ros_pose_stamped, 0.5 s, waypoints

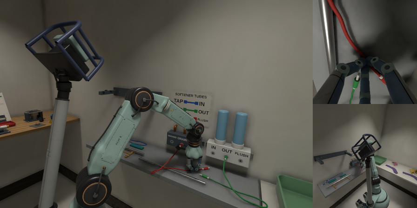R 437 -246 20, 8 -2 -100, 93 -36 8, 0, tips 0 -6 148, 8 5 150, -6 4 149. Base. Camera -346 -463 542, 84 51 -19, 52 -85 4
pose: {position: {x: 0.4370, y: -0.2464, z: 0.0199}, orientation: {x: 0.825, y: 0.564, z: 0.025, w: 0.032}}
gripper: {position: 0.0000}
thumb: {thumb_x: 0.0000, thumb_y: -0.0055, thumb_z: 0.1483}
index: {index_x: 0.0082, index_y: 0.0053, index_z: 0.1497}
middle: {middle_x: -0.0057, middle_y: 0.0035, middle_z: 0.1488}
base: {forward: 0.0000, left: 0.0000, turn_left: 0.000}

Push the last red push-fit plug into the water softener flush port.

pose: {position: {x: 0.4269, y: -0.2537, z: 0.0206}, orientation: {x: 0.840, y: 0.542, z: 0.002, w: 0.038}}
gripper: {position: 0.0087}
thumb: {thumb_x: 0.0000, thumb_y: -0.0155, thumb_z: 0.1462}
index: {index_x: 0.0133, index_y: 0.0074, index_z: 0.1465}
middle: {middle_x: -0.0131, middle_y: 0.0076, middle_z: 0.1466}
base: {forward: -0.0001, left: 0.0000, turn_left: 0.000}
